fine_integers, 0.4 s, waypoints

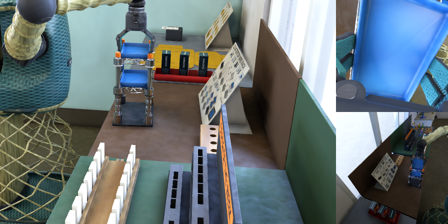R 526 -221 277, 0 -1 -100, -100 -8 0, 112. Base. Camera 747 -2013 753, -4 93 -38, 100 6 5
52610,-22118,27655,23020,-21283,93,11199,0,0,0

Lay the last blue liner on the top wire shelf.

52636,-22872,32525,23021,-21283,93,11200,6,2,4
